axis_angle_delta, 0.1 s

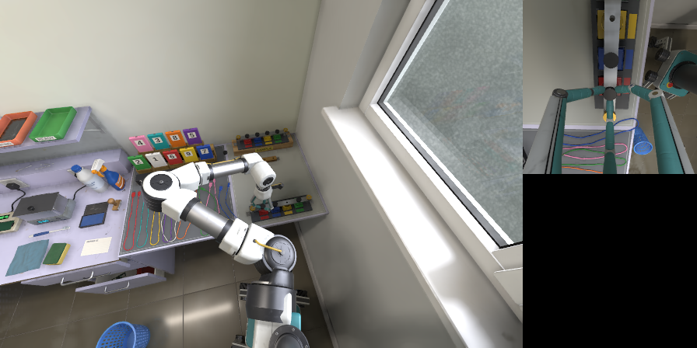R 118 -503 65, 0 0 -100, 18 98 0, 21, tips 0 -17 199, 15 9 199, -15 9 199. Base. Head -84 56. Camera 83 -80 997, 6 -55 -83, -99 -11 0

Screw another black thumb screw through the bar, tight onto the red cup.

position: 0.1 0.1 0.1; rotation: -0.12 -0.01 -0.99 3.8; gripper: 0.7; thumb: 0.0 0.8 -0.2; index: -1.1 -0.6 -0.3; middle: 0.8 -0.6 -0.3
base: 0.0 0.0 0.0
head: 0.1 0.0
